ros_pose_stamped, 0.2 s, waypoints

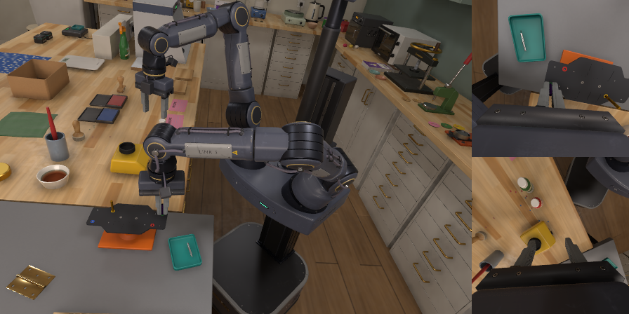R 381 -310 214, 1 0 -100, -37 93 0, 60. L 532 -35 84, 0 0 -100, 83 -55 0, 5. Camera 848 453 702, -62 -52 -59, -71 69 14
right_pose: {position: {x: 0.3806, y: -0.3101, z: 0.2142}, orientation: {x: -0.191, y: 0.982, z: 0.001, w: 0.003}}
right_gripper: {position: 0.0596}
left_pose: {position: {x: 0.5320, y: -0.0350, z: 0.0844}, orientation: {x: -0.882, y: -0.472, z: 0.001, w: 0.001}}
left_gripper: {position: 0.0050}

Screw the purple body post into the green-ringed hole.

right_pose: {position: {x: 0.3801, y: -0.3095, z: 0.2145}, orientation: {x: -0.198, y: 0.980, z: 0.001, w: 0.000}}
left_pose: {position: {x: 0.5319, y: -0.0353, z: 0.0840}, orientation: {x: -1.000, y: -0.021, z: 0.001, w: 0.002}}
left_gripper: {position: 0.0000}
